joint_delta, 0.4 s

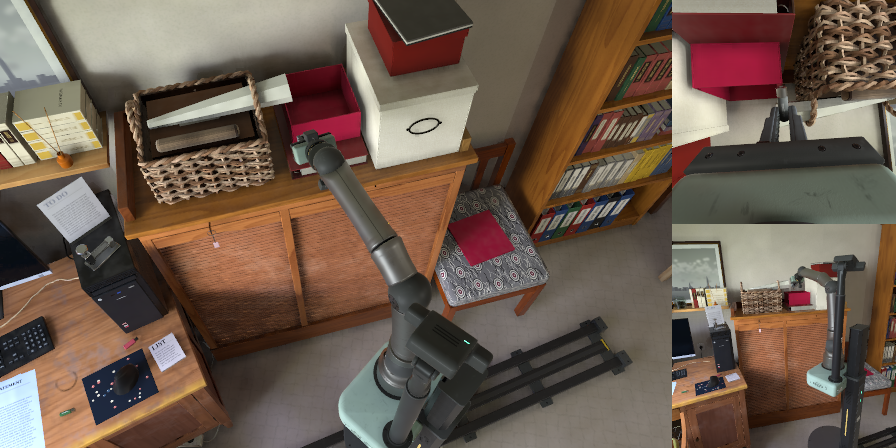R joints 66 -1 49 79 -11 43 14, 577 -185 1505, 78 -38 -50, 44 90 0, 13. Torso joints 576. Base. Camera -152 478 2602, 37 -39 -84, -75 -66 -2

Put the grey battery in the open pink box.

R499502502499494501505487 B492483427
